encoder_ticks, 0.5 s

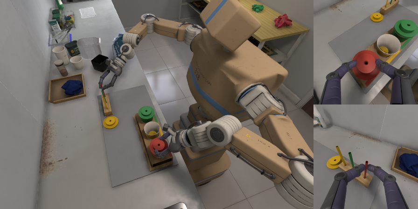R joints 94 54 -92 106 -30 -20 -169, 587 -212 963, 75 43 -50, 49 -87 0, 2, tips 0 -9 146, 0 10 147. L joints 126 60 -108 134 -54 -4 -144, 413 212 964, 48 -41 -78, -65 -76 0, 44, tips 0 32 146, 0 -29 146. Torso joints 410. Base. Camera 531 510 1614, -21 -60 -77, -94 33 0
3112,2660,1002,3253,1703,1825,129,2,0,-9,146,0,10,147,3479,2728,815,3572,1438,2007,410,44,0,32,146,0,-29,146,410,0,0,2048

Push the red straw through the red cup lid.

3114,2655,1003,3244,1701,1830,129,0,0,-4,144,0,3,144,3463,2724,792,3568,1459,1986,394,29,0,26,145,0,-21,145,409,0,0,2048
